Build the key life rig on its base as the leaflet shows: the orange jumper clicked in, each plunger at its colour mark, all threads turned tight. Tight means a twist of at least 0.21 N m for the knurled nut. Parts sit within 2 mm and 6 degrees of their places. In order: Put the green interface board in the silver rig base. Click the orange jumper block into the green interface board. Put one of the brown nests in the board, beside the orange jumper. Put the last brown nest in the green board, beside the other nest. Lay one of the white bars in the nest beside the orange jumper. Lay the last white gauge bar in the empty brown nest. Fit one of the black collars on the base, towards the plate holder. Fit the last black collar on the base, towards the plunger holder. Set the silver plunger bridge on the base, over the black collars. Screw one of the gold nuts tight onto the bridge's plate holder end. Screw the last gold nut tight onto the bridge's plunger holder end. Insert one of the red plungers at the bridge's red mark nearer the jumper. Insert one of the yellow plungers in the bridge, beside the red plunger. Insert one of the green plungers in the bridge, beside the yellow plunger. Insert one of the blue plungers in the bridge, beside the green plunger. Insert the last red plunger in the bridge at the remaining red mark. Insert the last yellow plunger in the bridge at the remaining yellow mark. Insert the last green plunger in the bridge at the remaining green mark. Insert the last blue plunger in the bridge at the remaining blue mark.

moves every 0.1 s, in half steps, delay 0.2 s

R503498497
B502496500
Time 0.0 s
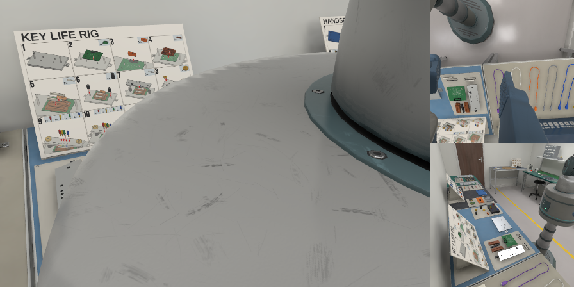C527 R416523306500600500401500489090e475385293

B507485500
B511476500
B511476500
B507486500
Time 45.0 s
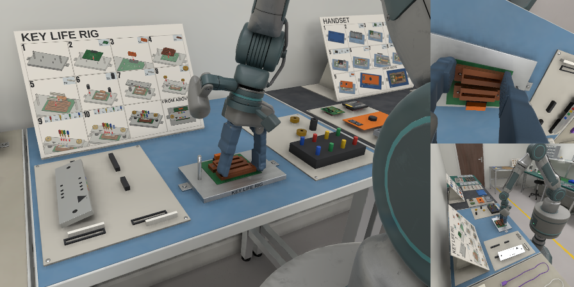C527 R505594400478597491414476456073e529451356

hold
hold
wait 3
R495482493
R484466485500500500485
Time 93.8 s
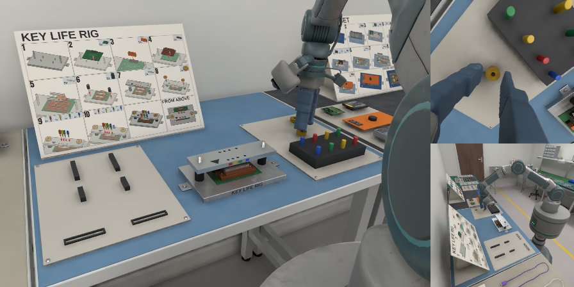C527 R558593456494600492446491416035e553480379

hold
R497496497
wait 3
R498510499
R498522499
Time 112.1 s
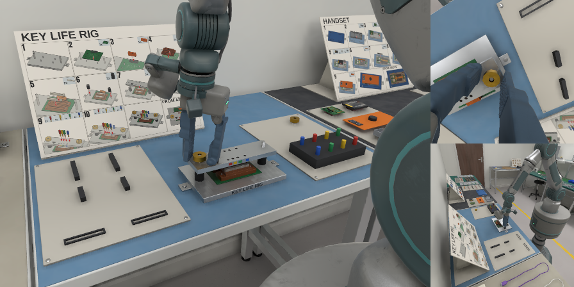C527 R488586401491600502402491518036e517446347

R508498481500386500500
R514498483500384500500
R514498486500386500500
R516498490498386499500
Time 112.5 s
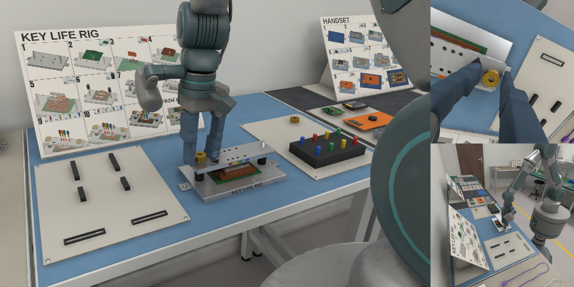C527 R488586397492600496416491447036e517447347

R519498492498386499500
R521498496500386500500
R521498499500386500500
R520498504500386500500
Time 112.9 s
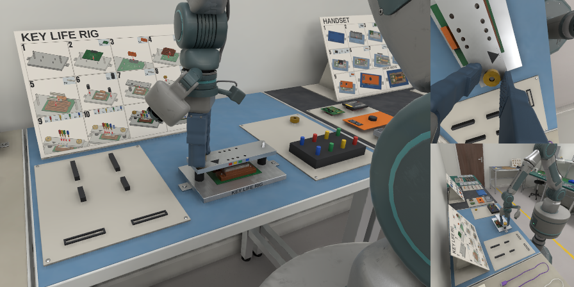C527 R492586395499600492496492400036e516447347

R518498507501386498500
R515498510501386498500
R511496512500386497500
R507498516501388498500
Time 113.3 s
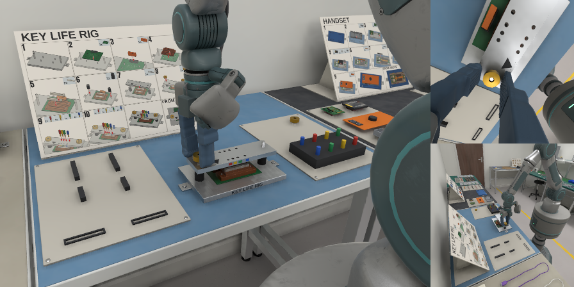C527 R496587397506600495572492431036e516447347

R503498515500404500500
R498498509500430500500
R496496505501458498480
hold
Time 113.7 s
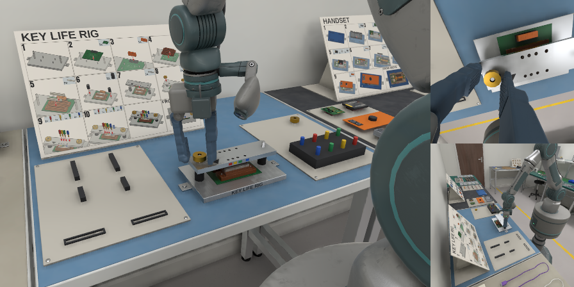C527 R497587400508600500600492500036e516447347

hold
R501498498
hold
hold
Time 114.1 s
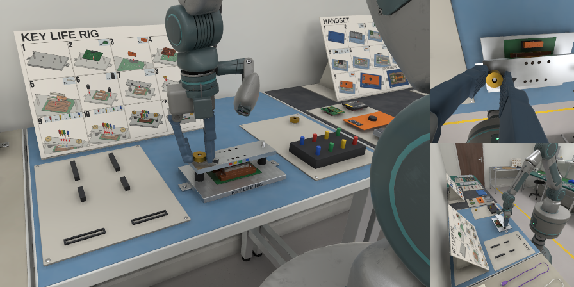C527 R496586400509600502599491512025e515447347

R503498497499512502500
R502498494499536502500
R500498490502564501500
R500498487502592501500
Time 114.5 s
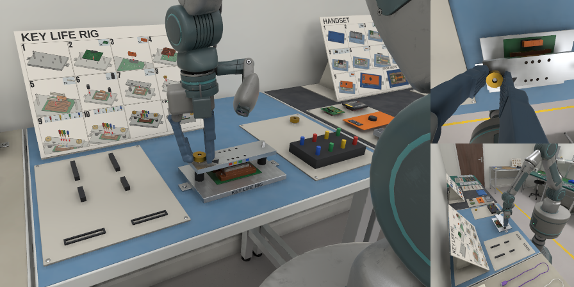C527 R496586400509600501599491506025e515447347

R497498485500608500500
R494498485499614502500
R492498488499616502500
R490498490499614502500
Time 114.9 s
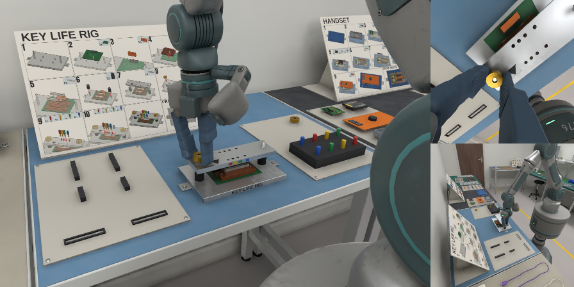C527 R495586398507600496580492440025e515447347

R488498493499614502500
R488498496499614502500
R487498497500614500500
R487498500500614500500
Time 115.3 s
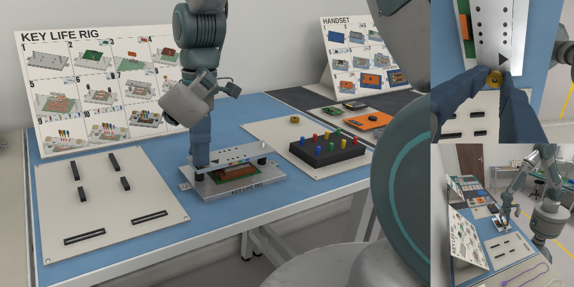C527 R493587397502600492518492402025e516448348

R489496504500614503500
R491496505500614503500
R492496509502614501500
R494496511500616500500
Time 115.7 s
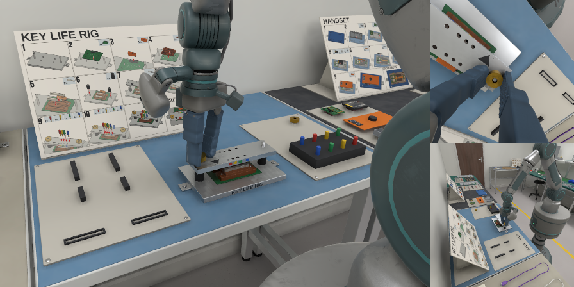C527 R490587398494600494430491429025e517447348

R497496510500616500500
R501496511502614501500
R504496511502614501500
R507496511502614501500
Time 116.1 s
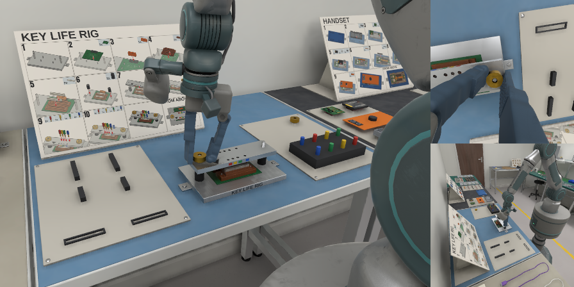C527 R489587400491600500400491497025e517447347

R508496509502614501500
R511496506502614501500
R512496504502614501500
R513496503500614500500
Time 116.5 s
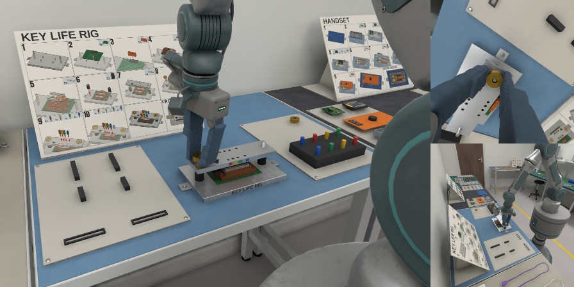C527 R490587403494600507440491579025e517446346

R514496499500614500500
R514496496500612500500
R512496494500596500500
R509496495500570500500
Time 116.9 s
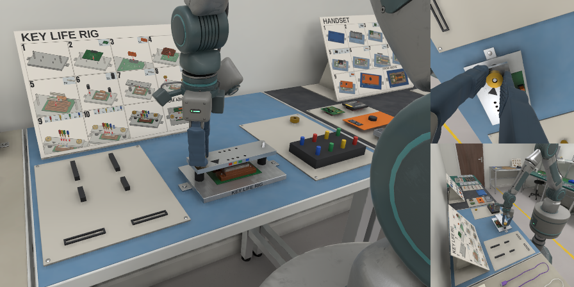C527 R493587403501600509520491598025e516446346

R505496497500542500500
R503496497500518500500
hold
hold
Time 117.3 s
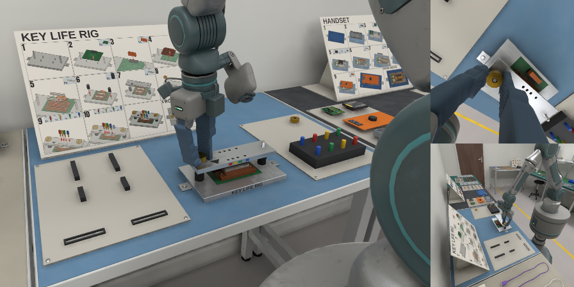C527 R494587403505600507561491579025e516446346

R501496498500500500511
hold
hold
hold
R501496498500496500500
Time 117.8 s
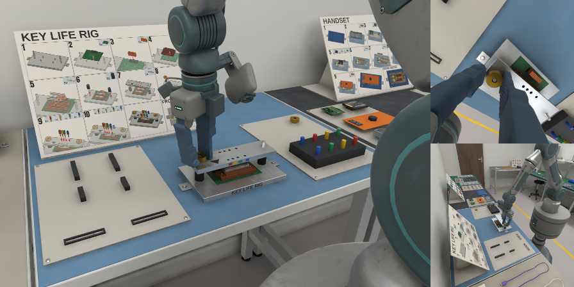C527 R494587403505600507562491578036e516446346

R500496503500476500500
R498496509500450500500
R494498508500420500500
R488498506502398501500
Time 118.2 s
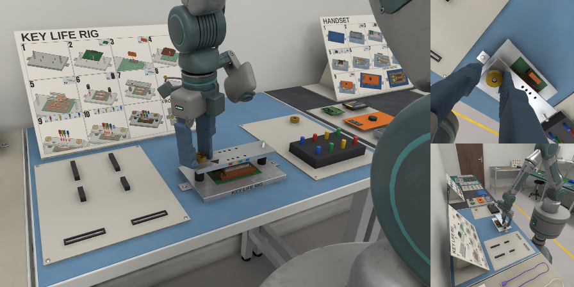C527 R494586403505600507559491580036e516446346

R484498500502388501500
R485496496500386500500
R485496493500386500500
R486498489502386501500
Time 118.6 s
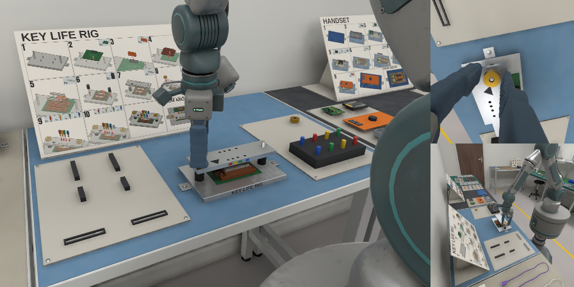C527 R492586405499600509490491599036e516446346

R489498486502384501500
R491498482500384500500
R495496481499384502500
R499498479499386502500
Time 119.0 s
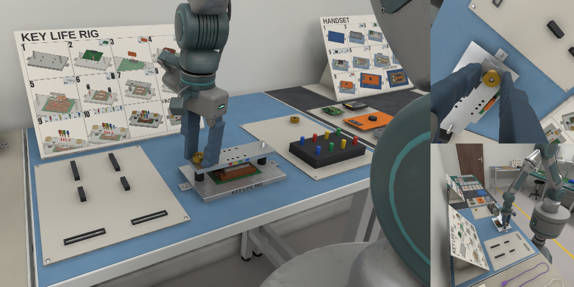C527 R489586403493600507425491566036e517446346

R502498481500386500500
R505498481500384500500
R511498483499384502500
R515498484499386502500
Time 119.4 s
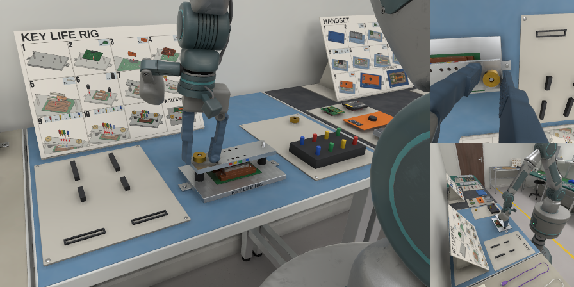C527 R488586399491600499403491476036e517447347

R517498485500386500500
R519498489500386500500
R519496495498386499500
R520498501501386498500
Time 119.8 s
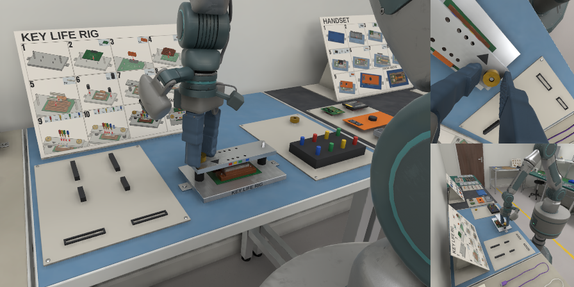C527 R490587396495600493455491411036e517447347

R519498502501386498500
R519498505500386500500
R517498508498386499500
R514498511501386498500
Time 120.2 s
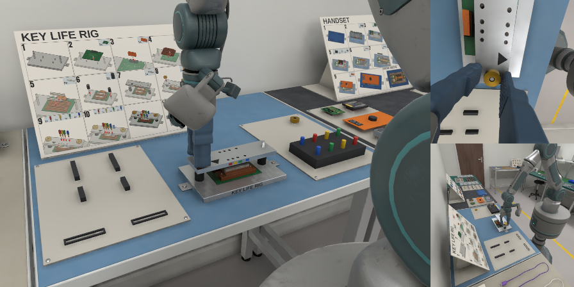C527 R494587396503600493537492408036e516447347

R510498513501388498500
R507496513501394498500
R500498513500416500500
R495498506500444500480
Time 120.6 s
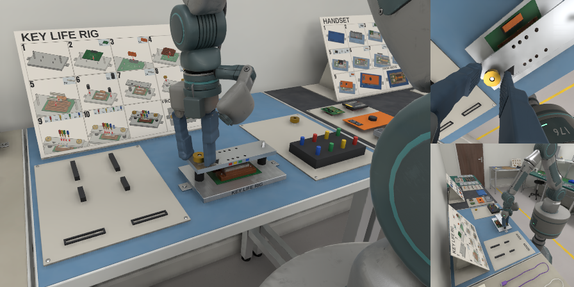C527 R496587398508600497594492467036e516447347

R496498502501472498500
hold
R501496498502500501500
hold
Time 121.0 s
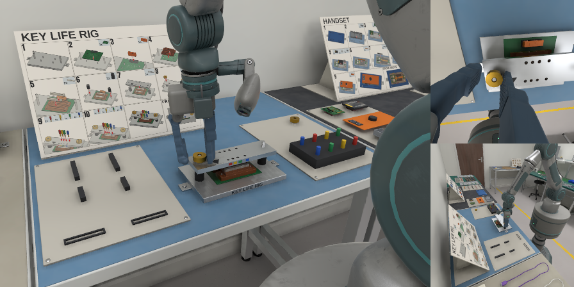C527 R496587400509600501599491512033e515447347

hold
R501496498500504500500
R503496497500524500500
R501496493500550500500
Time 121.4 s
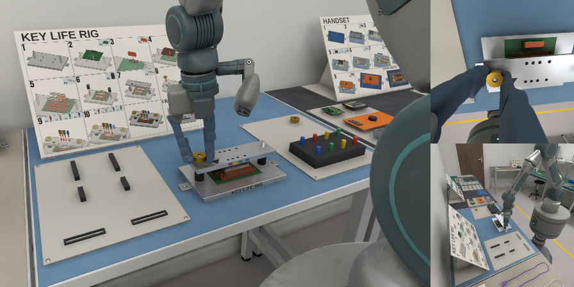C527 R496587400509600502599491512025e515447347

R500496490500580500500
R499496486500602500500
R496496486499612502500
R493496487499614502500
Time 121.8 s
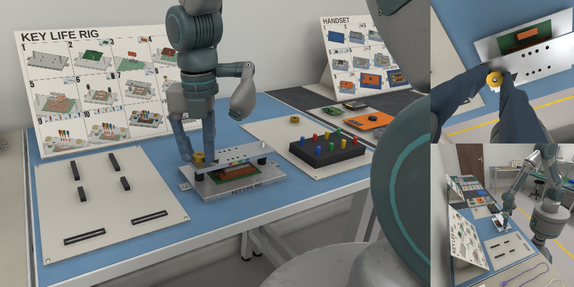C527 R496587399509600499597491477025e515447347

R490496490500614500500
R489496491500614500500
R489496494502614501500
R488496496502614501500
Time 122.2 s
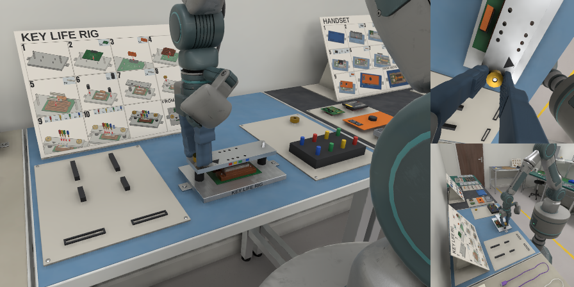C527 R494587397505600493557491418025e515448348

R488496498500614503500
R489496501499614502500
R491496505499614502500
R492496507500616500500
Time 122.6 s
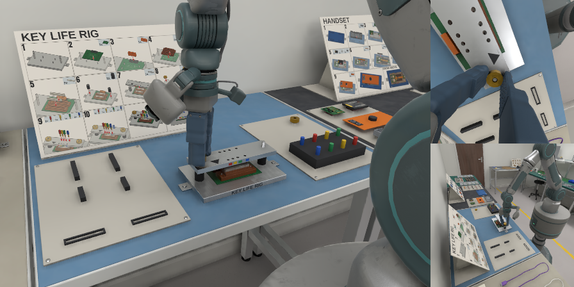C527 R491587397498600492475492403025e517447348

R494496508500614500500
R495496509502614501500
R500496510502614501500
R502496510500614500500
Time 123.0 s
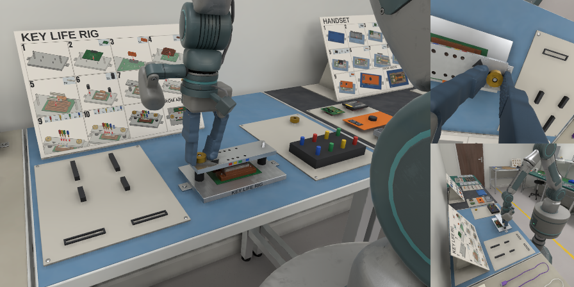C527 R489587399492600497407491465025e517447347

R505496509500614500500
R507496508502616501500
R509496508502616501500
R511496506502614501500
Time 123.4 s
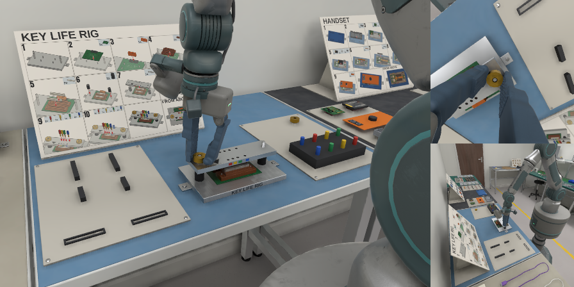C527 R489587402492600504412491547025e517446347

R512496502500614500500
R513496500500614500500
R513496497500612500500
R511496496500606500500
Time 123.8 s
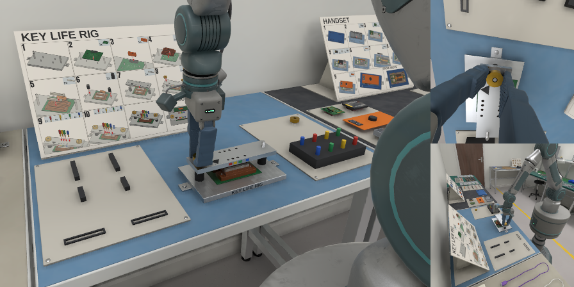C527 R491587403497600509468491594025e516446346

R509496495500584500500
R507496495500556500500
R503496497500528500500
R501496498500510500500
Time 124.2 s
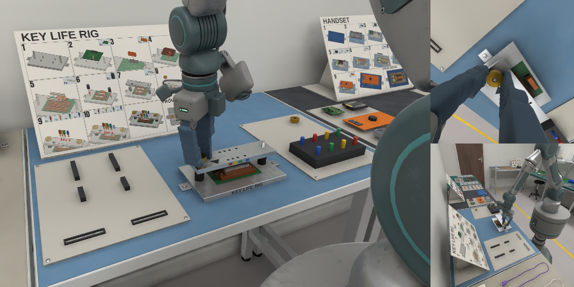C527 R494587403504600508545491589025e516446346

hold
hold
R500496500500500500511
hold
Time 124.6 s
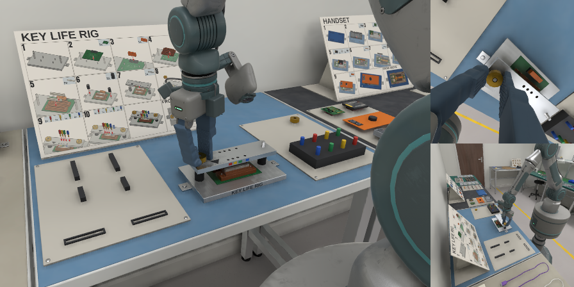C527 R494587403505600507562491578025e515447346

hold
hold
R501498498500494500500
R500496503500476500500
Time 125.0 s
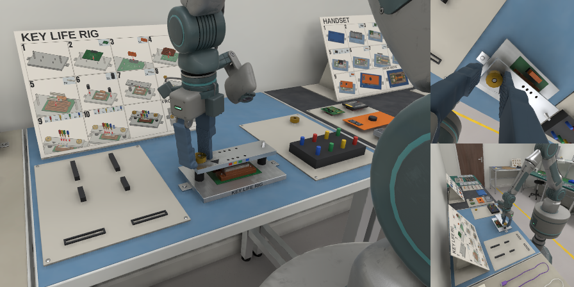C527 R494587403505600507562491578036e515447346

R499496507502454501500
R494496508502424501500
R489498504500400500500
R484498500500390500500
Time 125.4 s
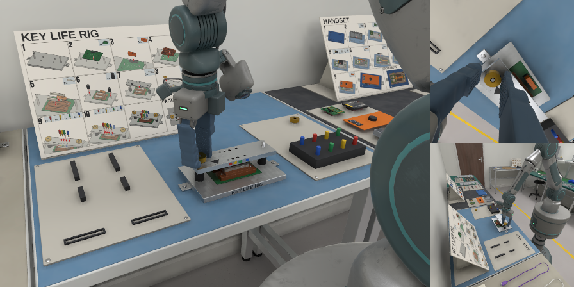C527 R494586404503600509541491591036e516447346

R484498497500390500500
R485498493502390501500
R488498490502390501500
R490496487502388501500
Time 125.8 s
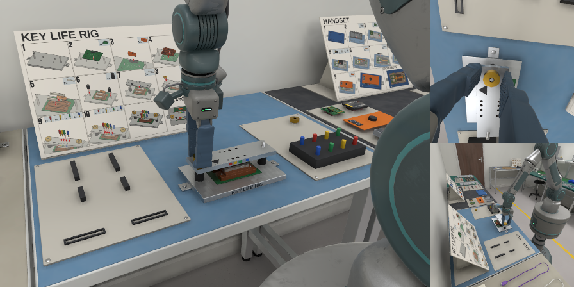C527 R491587404498600508472491596036e516447346

R493496484500388500500
R494498482500390500500
R498498480499390502500
R501498480499388502500
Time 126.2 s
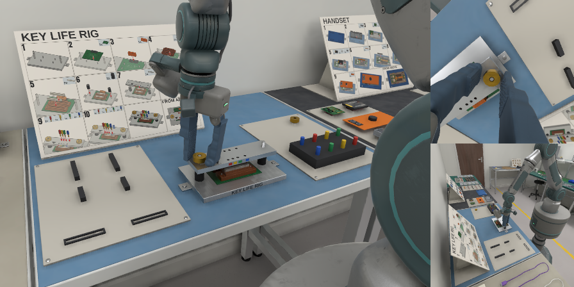C527 R488586402492600504407491535036e517446347

R505498481500388500500
R508498483500390500500
R511498483500390500500
R514498486500390500500
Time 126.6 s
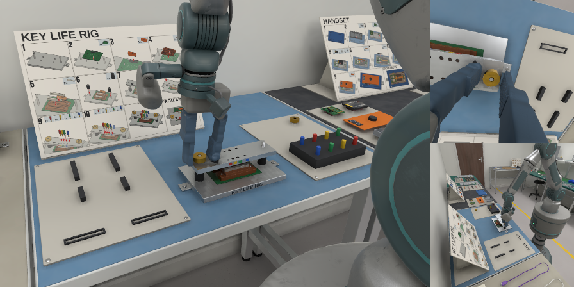C527 R488587398492600497411491455036e517447347

R517498488498388499500
R519496492498388499500
R519498495500390500500
R518498499500390500500
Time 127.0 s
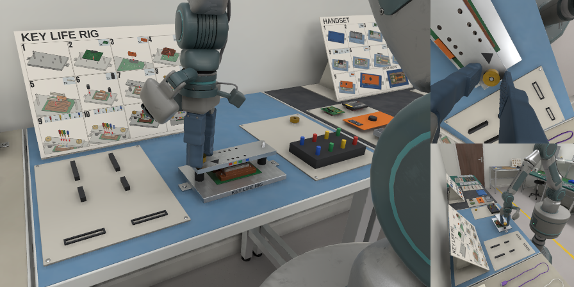C527 R491587396497600492474492404036e516447347

R520498504500390500500
R518498507498390499500
R515498510501390498500
R511498512501392498500
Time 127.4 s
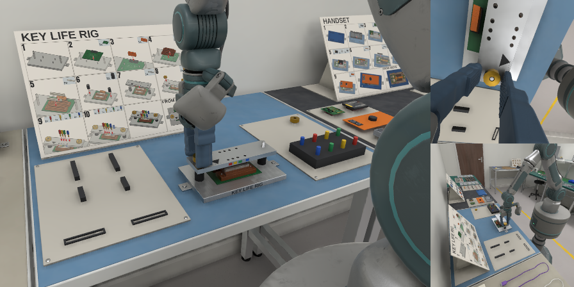C527 R494587396503600493544492410036e516447347

R510496513501398498500
R503498513500420500500
R497498507500446500480
R496498502501472498500
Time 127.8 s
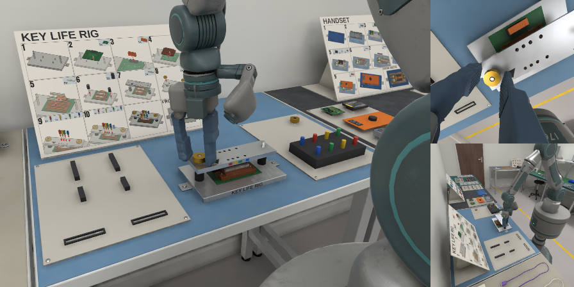C527 R497587399508600498597492476036e516447347

hold
R501496498
R501496498500506500500
R501496496499524502500
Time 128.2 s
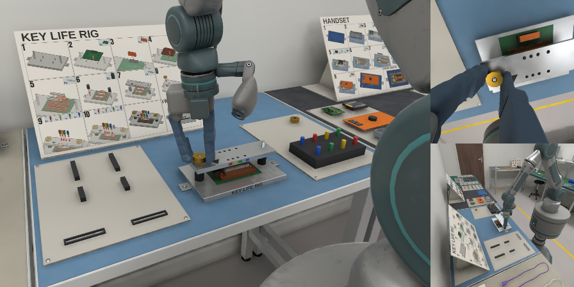C527 R496587400509600500599491494026e515447347

R501496493500548503500
R498496490502578501500
R496496489500600500500
R493496489500608500500
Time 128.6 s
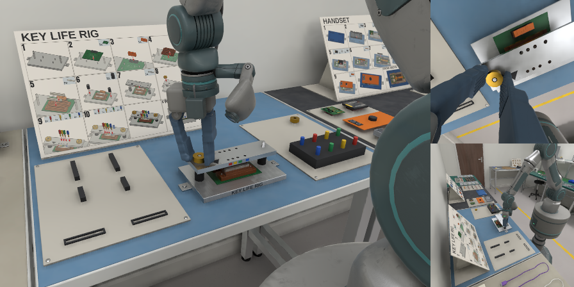C527 R496587399508600498595492469026e515447347

R490496490500612500500
R489496491499612502500
R489496494500612503500
R490496497500612503500
